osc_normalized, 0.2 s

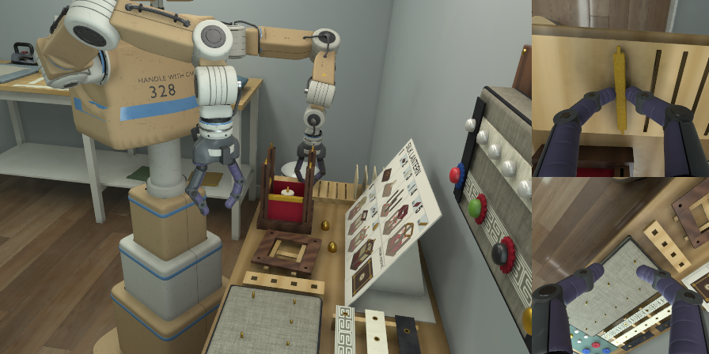R 480 -237 252, -1 0 -100, 29 96 0, 36, tips 0 -26 146, 0 26 146. L 311 347 36, -6 6 -100, 81 59 -1, 9, tips 0 13 146, 0 -12 147. Base. Camera 1013 -745 668, -57 70 -43, 77 64 3

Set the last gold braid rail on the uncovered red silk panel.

[0.000, 0.000, 0.000, 0.000, 0.000, 0.000, 0.43, 0.000, 0.000, 0.000, 0.000, 0.000, 0.000, 0.000, 0.000, 0.000, 0.000, 0.000, 0.000, 1.00, 0.000, -0.060, -0.022, 0.000, 0.091, -0.037, 0.000, 0.000, 0.000]
